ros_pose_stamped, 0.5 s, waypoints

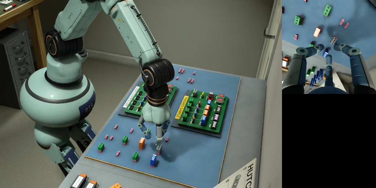R 452 -243 950, 0 1 -100, 100 1 0, 30, tips 0 -24 146, 20 12 146, -20 12 146. Base. Camera 687 -1028 1684, -28 78 -56, 94 35 1
pose: {position: {x: 0.4516, y: -0.2427, z: 0.9499}, orientation: {x: -0.704, y: -0.710, z: -0.002, w: 0.004}}
gripper: {position: 0.0304}
thumb: {thumb_x: 0.0000, thumb_y: -0.0236, thumb_z: 0.1464}
index: {index_x: 0.0199, index_y: 0.0118, index_z: 0.1465}
middle: {middle_x: -0.0197, middle_y: 0.0117, middle_z: 0.1463}
base: {forward: 0.0000, left: 0.0000, turn_left: 0.000}

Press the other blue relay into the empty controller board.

pose: {position: {x: 0.4681, y: -0.2926, z: 0.9264}, orientation: {x: -0.704, y: -0.710, z: -0.001, w: 0.001}}
gripper: {position: 0.0307}
thumb: {thumb_x: 0.0000, thumb_y: -0.0237, thumb_z: 0.1464}
index: {index_x: 0.0200, index_y: 0.0122, index_z: 0.1464}
middle: {middle_x: -0.0191, middle_y: 0.0109, middle_z: 0.1463}
base: {forward: 0.0000, left: 0.0001, turn_left: 0.000}
